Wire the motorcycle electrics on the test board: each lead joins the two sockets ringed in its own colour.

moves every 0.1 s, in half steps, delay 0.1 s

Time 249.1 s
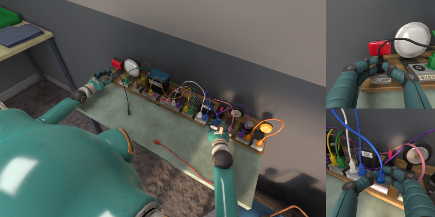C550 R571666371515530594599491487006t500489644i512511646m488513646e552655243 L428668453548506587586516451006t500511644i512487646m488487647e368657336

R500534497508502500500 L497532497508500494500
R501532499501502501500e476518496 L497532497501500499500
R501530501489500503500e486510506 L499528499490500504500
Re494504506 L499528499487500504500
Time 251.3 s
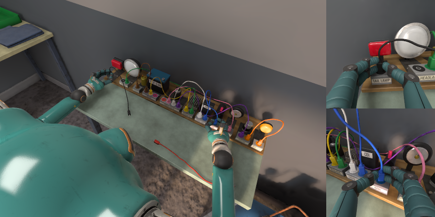C550 R571666371515529594599491487006t500489644i512511646m488513646e548657243 L428667453549505587586516451006t500511645i512488646m488487647e367657336

R500504500494500503500t500512494i500490496m500488495 Lt500491496i500507497m500509496
R500502500t500502499i500499499m500496499 L499502499t500499499i500501499m500502498
R499500496t500495501i500504501m500502500 L497500494t500505500i500496500m500497499
R497500489t500495501i500505501m500503500 L493498487t500505501m500497500
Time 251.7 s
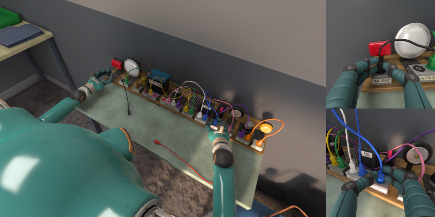C550 R571666371515532594599491487008t500487645i512511646m488513647e549657243 L428667453549505587586516451008t500513645i512488646m488487647e367657335

R493496470t500495501i500505501 L484498471t500504501i500496501m500497500
R487492451t500497501i500503501 L475496456497500500500
R479486441497502506500t500499500i500501500 L472488445494500500500i500499500m500499500
R469484440495504514500t500498500i500502500m500502500 L475484440489500500500t500502500i500498500m500498500
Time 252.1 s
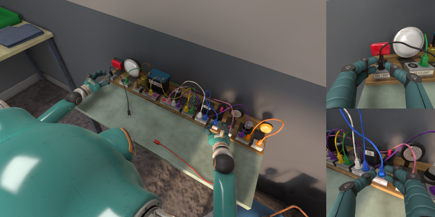C550 R568663362515533593599493487017t500482646i512516647m488516646e547657235 L423664445549506587586515451016t500517646i512484647m488484646e363658326

R455482443490506524500 L484482437482500499500e502514432
R444478446488510530500 L492480434473500499500e516518435
R439478451485512533500 L499480432470498499500e522516443
R436482457485512533500 L503480436470498499500e521514456
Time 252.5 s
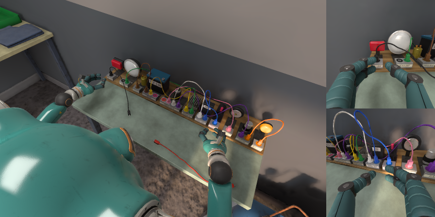C550 R557658350514543589597512479020t500481646i512518647m488518647e539659228 L421660430548521585586506450019t500519646i512482647m488482646e365661313

R442486468485514533500 L511486446470498499500e525512474
R449492481485516533500 L518492456469496500500e527512493
R456494494483516531500 L525494466469496500500e530512509
R462500502483516531500 L528500474469496500500
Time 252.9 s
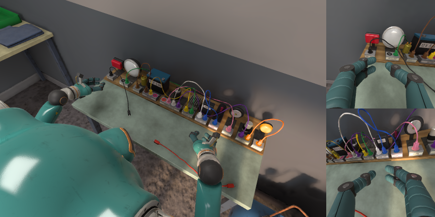C550 R546656344512556582589531466020t500481646i512518647m488518647e531664234 L424657420546539580588494453020t500519646i512482647m488482646e371664310

R465500505483518531500 L531500477469496500500
R465500505482518530500 L531500477469494500500
R463500506483520529500 L532500476469492500500
R463500506483520529500e491504558 L531500477470492502500
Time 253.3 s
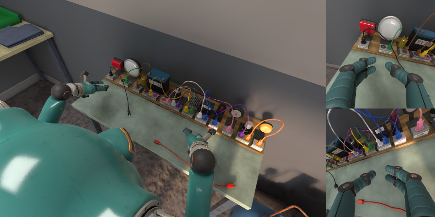C550 R539656345509566574576544452020t500481646i512518647m488518647e528666244 L430657415543554572590485458020t500519646i512482647m488482646e376665316

R465500505482520527500e513496552 L531500477470494502500
R465500505482522527500e529490548 L532500478470494502500
R465500505483524526500e532486548 L532498478470492502500e530496552
R465500505482524524500e528486549 L532498476472490503500e518488559
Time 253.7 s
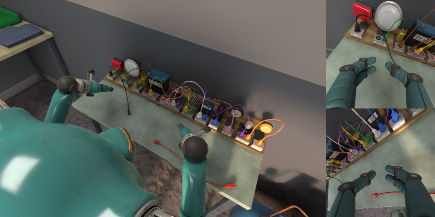C550 R531656346506576564557551435020t500481646i512518647m488518647e530666255 L436657410538569561592478468020t500519646i512482647m488482646e384666325

R465500505482526524500e525484552 L531500477470490505500e509484562
R465500505482526524500e522482552 L529500478470490505500e514480563
R466500506481526523500e526478551 L529500478470490505500e518480559
R466500506481526523500e556462549 L531500477472490506500e521478556
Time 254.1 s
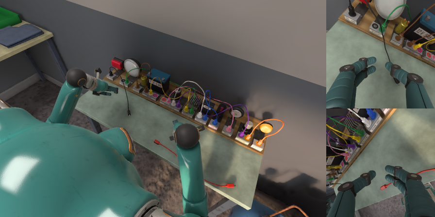C550 R523656347503586551531548418020t500481646i512518647m488518647e537661269 L444657404530583546595475482020t500519646i512482647m488482646e389662341

R465498505482528521500e580446547 L532498478473488505500e508470564
R466500503480530520500e576440548 L534498477473488505500e474448584
R466500503479530519500e557442550 L532498478472488506500e462432594
R465500505479530519500e537448550 L529500478472488506500e474430587
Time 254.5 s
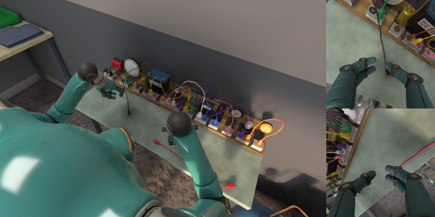C550 R515656347500592538506538408020t500481646i512518647m488518647e551649280 L450657399523592531597477496020t500519646i512482647m488482646e386652358

R465500505480530517500e525456549 L531500477472486506500e492436571
R466500503480530517500e512464545 L531502477473486507500e508446558
R465506505480530514500e502470541 L531508477472486509500e519456546
R465518505479530513500e496478535 L529518478473488510500e524470532
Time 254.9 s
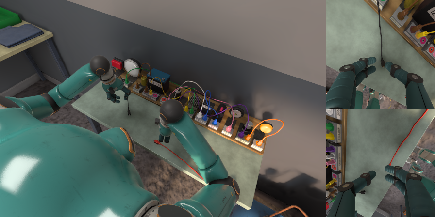C550 R508656348497596527484526405020t500481646i512518647m488518647e555642288 L456657394515597517598483509020t500519646i512482647m488482646e386642369

R466528506479532513500e498482528 L528528480475488509500e527482521
R470538505480532512500e499484521 L528536480475486509500e526490514
R477540503480530509500e499488516 L521538484476486510500e521490512
R484536502482528507500e499490513 L514536491479488510500e516486513
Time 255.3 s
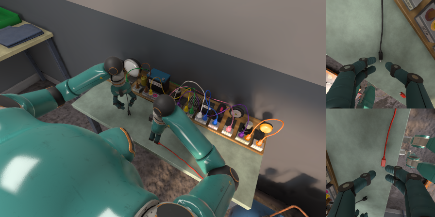C550 R501663348493599513460509409020t500481646i512518647m488518647e554638294 L462664390507600499597493521020t500519646i512482647m488482646e391637374

R492526503486520506500e502492507 L507528496486492506500e506488511
R499516501493510504500e506492503 L503516500493496504500e499490507
R500506500497504503500 L500508500e499494504
R501502499500502500500
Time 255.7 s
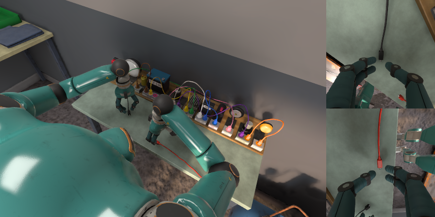C550 R500668349491599505449500414020t500481646i512518647m488518647e554636296 L463669389502599490596501527020t500519646i512482647m488482646e393634377

hold
R500500500
hold
hold
R504506499e508494497 L497506506500498500500
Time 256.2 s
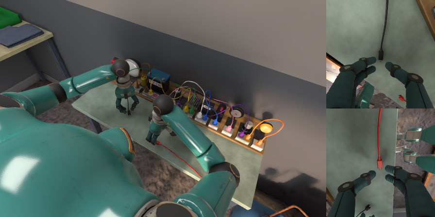C550 R500668349491599505449500414020t500481646i512518647m488518647e555636296 L463669389502599490596501527020t500519646i512482647m488482646e393634377

R510514496500498500500e518488493 L496512513e489490506
R515520493e525484488 L496520518500498500500e483480512
R517524494500498500500e527482487 L496524518500498500500e483478512
R511528497e521486490 L497526511e486486506
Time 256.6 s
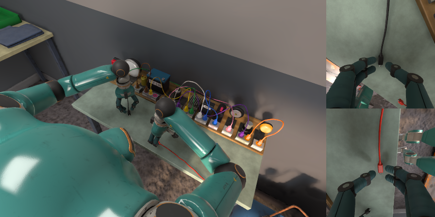C550 R502671348491599505450500414020t500481646i512518647m488518647e558634294 L462672391502599490596501528020t500519646i512482647m488482646e392632378

R504528499e511492494 L499526504e490494502
R501522499 L500522500e493500499
R500514500 L500514500
R500508500 L500506500
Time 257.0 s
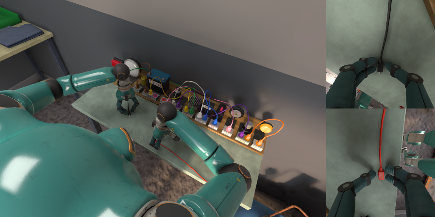C550 R503676347491599505450500413020t500481646i512518647m488518647e561632293 L462677392502599490596501528020t500519646i512482646m488482646e390630379

L500506500
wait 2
Rt500503499i500499499m500499499 Lt500498499m500501500
Rt500507498i500495499m500495499 Lt500493498i500504500m500504499
Rt500512495i500491497m500491497 Lt500488496i500508498m500508498
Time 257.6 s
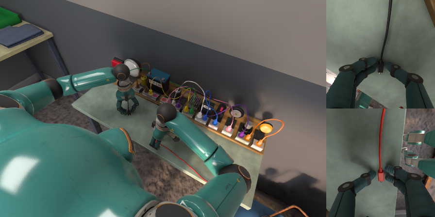C550 R503677347491599505450500413018t500482645i512517646m488517646e561632293 L462677392502599490596501529018t500518645i512483646m488482646e390630379

Rt500513495i500489497m500490497 Lt500486494i500511496m500511496
Rt500508497i500494498m500493498 Lt500492497i500507498m500508498
Rt500503499i500498499m500496499 Lt500496499i500504500m500505499
Rt500507498i500494499m500493498 Lt500492497i500507498m500508497
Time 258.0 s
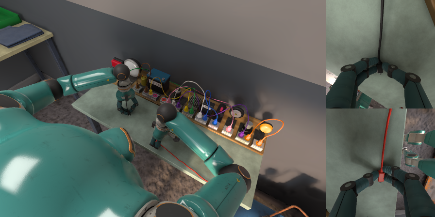C550 R503677347491599505450500413008t500488643i512512645m488514645e561632292 L462678392502599490596501528007t500511643i512487645m488486646e390630379

Rt500510496i500492497m500491497 Lt500490496i500508498m500509497
Lm500510497
Rt500511496i500492497m500490497 Lt500490496
Li500508497
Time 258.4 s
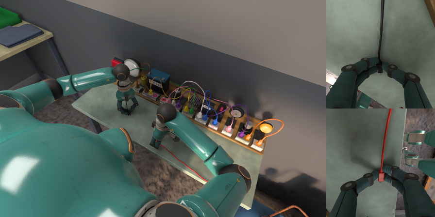C550 R503677347491599505450500413007t500488644i512512645m488513646e561632292 L462678392502599490596501528007t500511643i512487645m488486646e390630379

Li500509497m500510496
Rt500511495i500491497m500489496 Lt500489495
R500496500 L500498500
R500486500 L500488500e496488507
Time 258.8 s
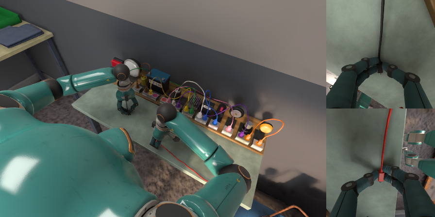C550 R503677347491599505450500413007t500489644i512512645m488513646e561632292 L462678392502599490596501528007t500511644i512488645m488486646e390630379

R500466503501498501500 L500466500501500499500t500491497i500507498m500509497e492470517
R499442504503496500500 L499444501503502497500t500493498i500505499m500507498e489456523
R497428506507488501500e523444522 L494430503506504494500e481442526
R497426509513480501500e529436519 L489426503508508491500i500506498m500508497e472444520
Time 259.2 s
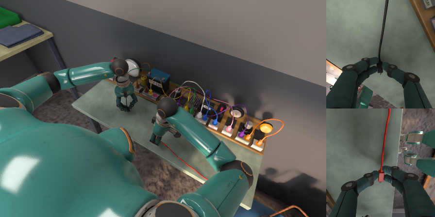C550 R503668348491599506452501412007t500489644i512511646m488513646e562629295 L462669393504600492596499527007t500511644i512487646m488486646e388625382

R496436513518472501500 L485436504513512490500t500492497
R493458516520470500500 L482458507514514488500
R493476521521470498500 L479476510515512487500
R495490523523470497500 L476488510517512488500
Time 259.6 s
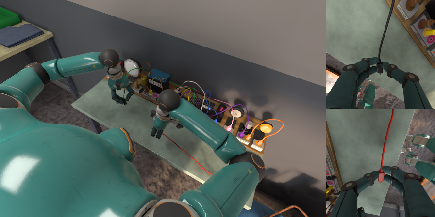C550 R502656351488598518471514405007t500489644i512511646m488513646e566619297 L458657394511599501598489518007t500511644i512488646m488486646e381615384

R493498521523468497500 L476496510517514488500
R493500521524468495500 L477498509517514488500
R493500521524470495500 L479500510518512490500
R493500518523472494500 L479500510518512490500e456498477
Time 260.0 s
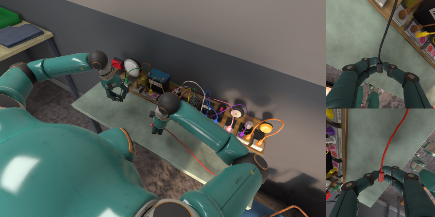C550 R500655356485594531495531405007t500489644i512511646m488513646e568618296 L454656396521597512597479506007t500511644i512488646m488486646e370613381

R495500520524472493500 L476498510518512490500e456504474
R493500521524472490500 L476498510518512490500
R492502520524472490500 L477502509518512493500
R493496521524472490500 L479498510520512491500
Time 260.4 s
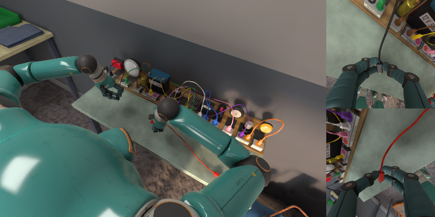C550 R499655361483588543517546413007t500489644i512511646m488513646e569619294 L449656399529593523596472494007t500511644i512488646m488486646e360613376

R495500520522472488500 L479498510520512491500
R495500520524474487500 L476500510520512491500
R493500521525474486500 L476500510521510493500
R493502521525474486500 L476500510520510494500
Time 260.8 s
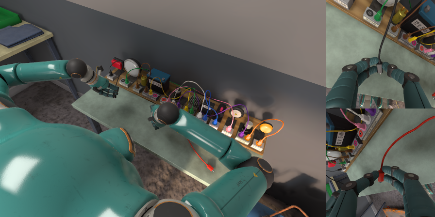C550 R497654366480581555538558428007t500489644i512511646m488513646e570618293 L444655401537587533593468481007t500511644i512488646m488486646e351610370

R493500521525476486500 L478498512520510494500
R493500521525476486500e498512490 L479500510521510493500
R493500521525478483500 L477500509521510493500
R495502520525478483500 L476500510521510495500
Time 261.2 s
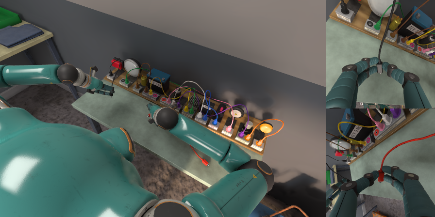C550 R495654371478572566557564449007t500489644i512511646m488513646e570620291 L440655403544579543589467468007t500511644i512488646m488486646e342605363

R493500521527478481500 L476500510521510495500
R493500521525480480500 L477500509523508494500
R492500520525480480500 L476500510523508494500
R493500521525480480500 L476500510523508497500
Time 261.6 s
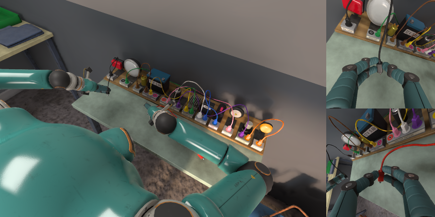C550 R494654376477562575573562471007t500489644i512511646m488513646e570621290 L435654406551569551585470457007t500511644i512488646m488486646e336602356

R493500518525484480500e491522492 L479500510523508497500e478516462
R490500519522486483500e464582468 L482500507518506496500e481530456
R489500517520486483500e421644437 L482500507517506497500e484534456
R493502516520488483500e374670423 L485500510517506497500e488536461
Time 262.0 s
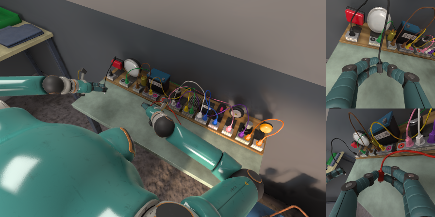C550 R492653380474552582583555491007t500489644i512511646m488513646e567629287 L431654408556560558581475448007t500511644i512488646m488486646e331604347

R497502517522490483500e346650426 L485500513518504498500e492538462
R502506521522490480500e349610443 L487504516518504498500e497542463
R505504530525488477500e392560468 L495502526521506495500e504552470
R508508538528488474500e452522489 L503506537523506497500e515562479
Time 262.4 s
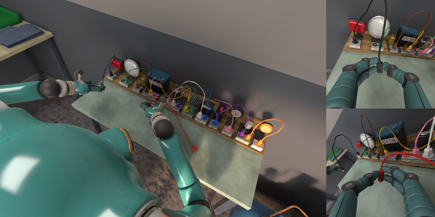C550 R491653385474542587590543506007t500489644i512511646m488513646e538659273 L428654411559550563579481441007t500511644i512488646m488486646e329612339

R512508542528490474500e496500501 L515506548524504498500e528572488
R516508541528490474500e513492507 L523510551524504498500e540578497
R519508538526490473500e516492507 L529510551523504497500e545578499
R517512537526492473500e506496508 L532512550523504497500e551574502
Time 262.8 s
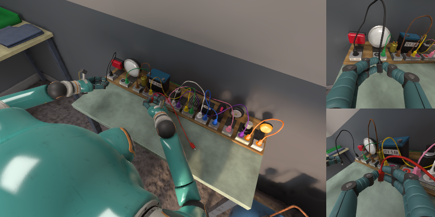C550 R494655394473529592595522521007t500489644i512511646m488513646e533661272 L432655421563538568576491436007t500511644i512488646m488486646e335626337

R515510542528496474500e486502512 L535512550524504498500e557568505
R511512547525502474500e459508516 L536514552524504498500e561564509
R505514549524508476500e425516519 L537514550524502498500e564558512
R501514551520512480500e404514524 L537514548524502498500e562550513
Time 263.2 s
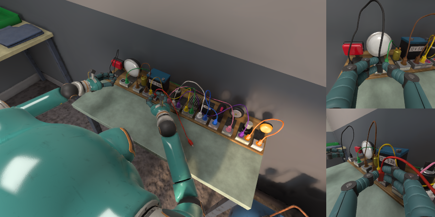C550 R497657405478514596597496523007t500489644i512511646m488513646e526662276 L441658434566522572574502432007t500511644i512488646m488486646e350644339

R495514548510512487500e406506528 L533514541524502498500e558540512
R493512541503510494500e423498528 L529512534521500498500
R495510528500506497500e451496522 L520510520513500498500
R497504514500504500500 L511504511507500498500
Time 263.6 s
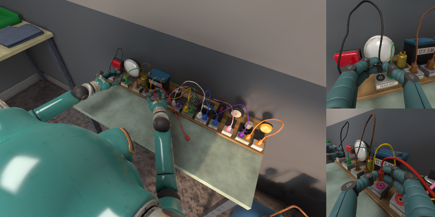C550 R496660414485511598598489516007t500489644i512511646m488513646e510662282 L447660442567511574573511433007t500511644i512488646m488486646e360651341

R497500506
hold
hold
L500500500
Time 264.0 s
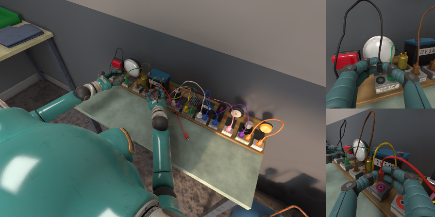C550 R496660414486511598598489515007t500489644i512511646m488513646e509662283 L447660442567509574573512433007t500511644i512488646m488486646e361651342

hold
hold
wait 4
R503502500501500499500 L499506499
R504506499 L497510500
